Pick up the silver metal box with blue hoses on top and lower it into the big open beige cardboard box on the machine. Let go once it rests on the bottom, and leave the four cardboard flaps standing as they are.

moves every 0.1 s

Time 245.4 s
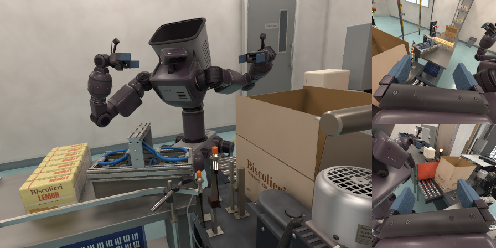C517 R434498541598507479483465408094e364575566 L576506531423506436436498577094e602548635

hold
R501496501e497494504 L501497501e502503498
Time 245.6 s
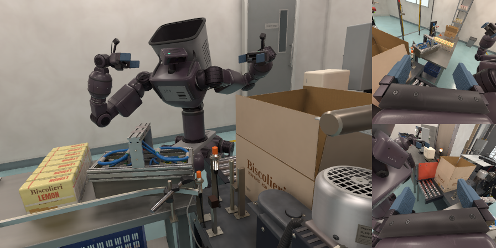C517 R434498541598507479483465408094e364575566 L576506531423507436436498577094e602548635

R502487504499500501500e492482512 L502490503499500501500e508505496
R503477506498500501500e492470520 L503482505498500501500e515502495
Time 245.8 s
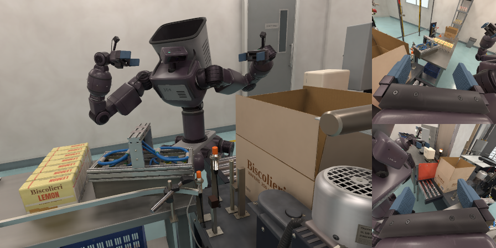C517 R434494542598508479483464408094e362571568 L577503532423505436436499577094e603550634

R503472505e495465523 L503476505e521495494
R501472502499500500500e497465523 L501474502499500500500e524488493
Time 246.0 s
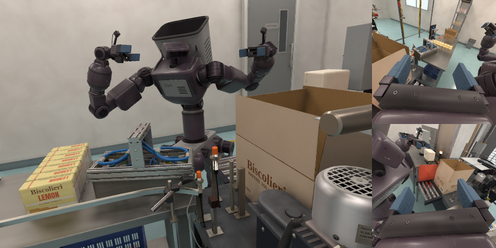C517 R435487543598508479484463409094e361563573 L578497533423504436436499577094e608549633

R499476499e500470521 L499476499500500500500e523485494
R499479499e502473520 L499478499e521485495
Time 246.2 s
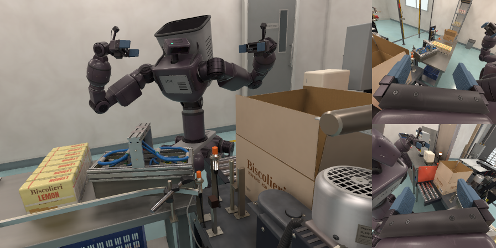C517 R435483543597508479484462409094e361556578 L577493533423504436436499577094e613546631

R500482499501500500500e504476520 L501480499e520485495
R499483497e504476521 L500481498e521484494
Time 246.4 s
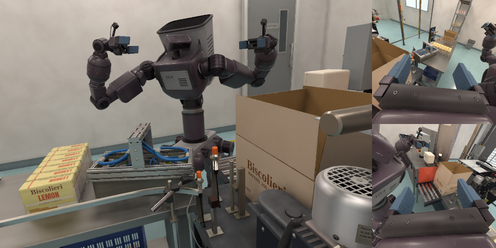C517 R435478542598508479484463409094e362551582 L577487533423504436436499577094e617542630

R498486496501500499500e505478522 L498484496501500499500e521484493
R497493495502500499500e504484523 L497490495502500499500e518488492
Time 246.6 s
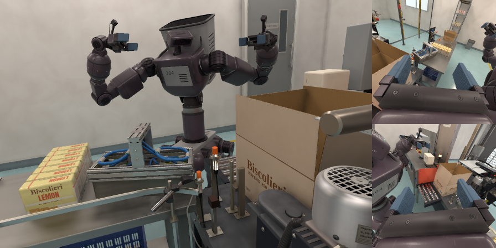C517 R435476542598508480484463408094e363546586 L577485532423505436436499577094e622539628

R497501495e501493515 L498497496502499499500e510496492
R498503496501501500500 L499500497
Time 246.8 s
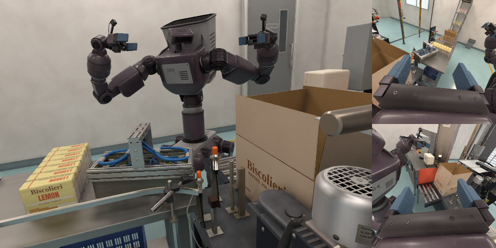C517 R434476541598508480484465408094e364544590 L577484532423506436436499577094e625538626

hold
hold
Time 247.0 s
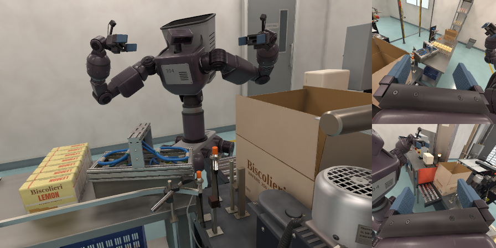C517 R434477540597507479483465408094e363545590 L576484531424507436436498577094e625538626

hold
L502507498
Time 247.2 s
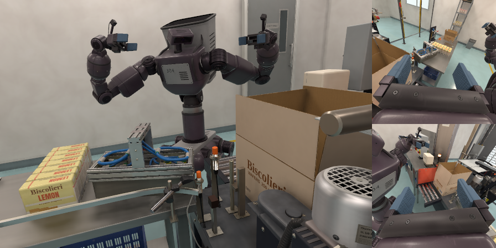C517 R434476541597508479483465408094e363544590 L577484531424506436436499576094e624538626

L503517493
R500500500 L506528489
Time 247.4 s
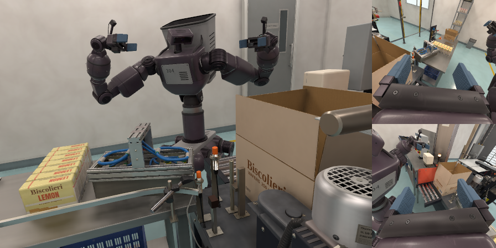C517 R434476540597508479483465408094e363544590 L577487530424507436436499577094e623541626

L509537485
L505544479
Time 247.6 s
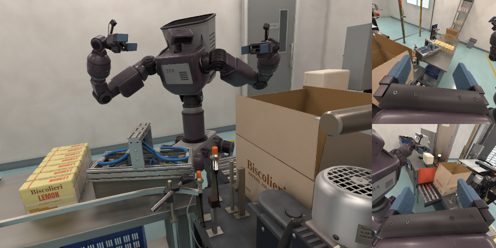C517 R434476541597508479483465408094e363544590 L579498525424506436436499576094e621546625

L500547474
L493544469
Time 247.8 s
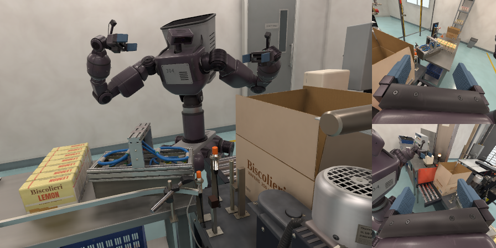C517 R434476541597508479483465408094e363544590 L579505521424506436436499577094e619552622

L487540466
Re500501500 L481533462e508507473
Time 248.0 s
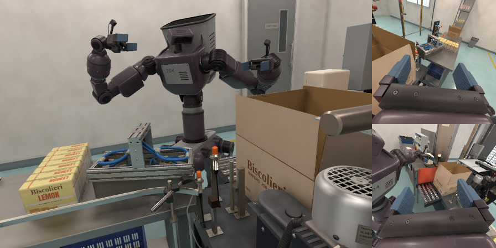C517 R434476541597508479483465408094e363544590 L575516512424506436436499577094e618557618

L476525458501500500500
L472516456
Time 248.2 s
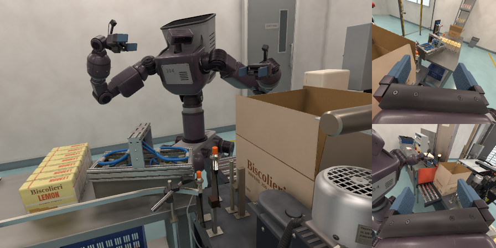C517 R434476541597508479483465408094e363544590 L569521502423506436436498577094e621557611

L469509456
L467502457
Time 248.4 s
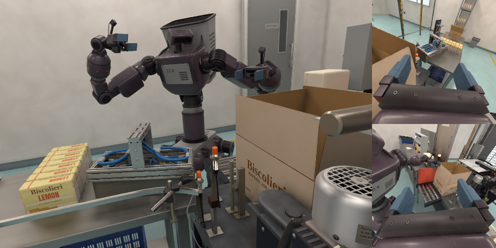C517 R434476541597508479483465408094e363544590 L562523493423506436436498577094e624556600

L465496457
L464491458
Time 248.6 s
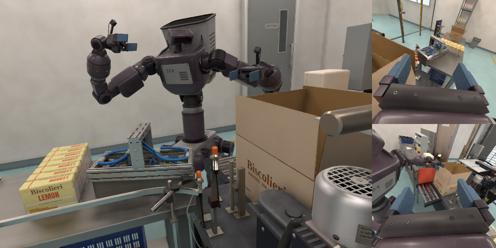C517 R434476541597508479483465408094e363544590 L556522486423506436436498577094e629552588

L463489459
L462489460
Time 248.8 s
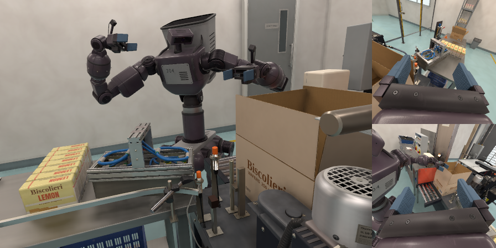C517 R434476541597508479483465408094e363544590 L545520475423507436436498577094e632544574

L461490461
L461492462
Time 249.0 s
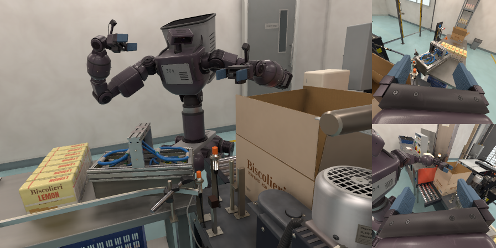C517 R434476541597508479483465408094e363544590 L539518469423507436436498577094e632538561

L461494464501499500500
L462497466506497497500e474509443
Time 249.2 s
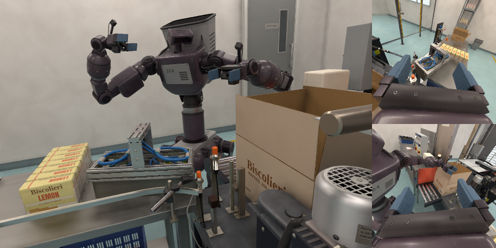C517 R434476541597508479483465408094e363544590 L528518460424508436435498576094e627540548

L464500469511495495500e473501445
L467501472514493494500
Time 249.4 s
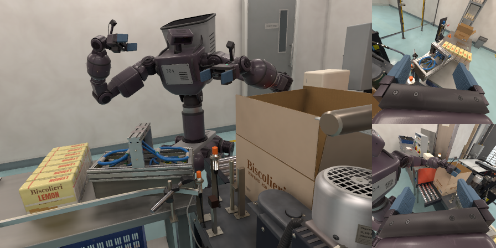C517 R434476540597508479483465408094e363544590 L522518455426515434433495574094e621541536

L471502475516492493500
L474504479516492493500
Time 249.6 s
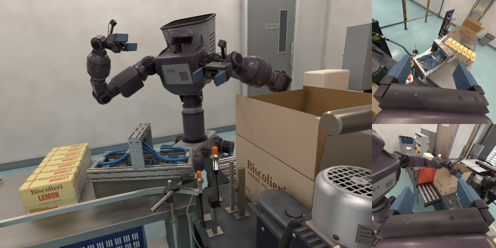C517 R434476541597508479483465408094e363544590 L514519449432530432427490568094e615538526

L475505481516493493500
L476505483516493493500
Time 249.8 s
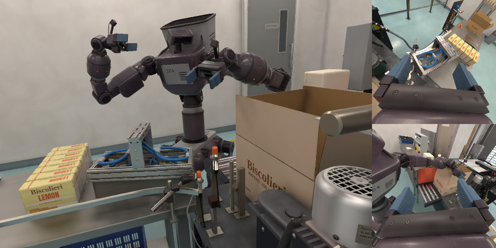C517 R434476541597508479483465408094e363544590 L509520445438541433423486563094e609535518

L478506484515492492500
L479507485515492492500
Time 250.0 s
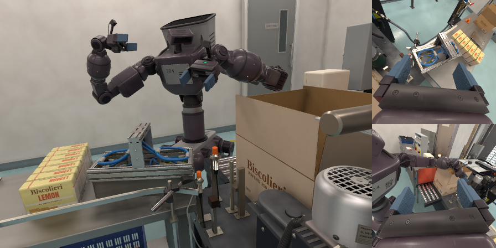C517 R434476541597508479483465408094e363544590 L505522442443549434420485558094e603531510

L478507486516493493500
L478508488516493493500
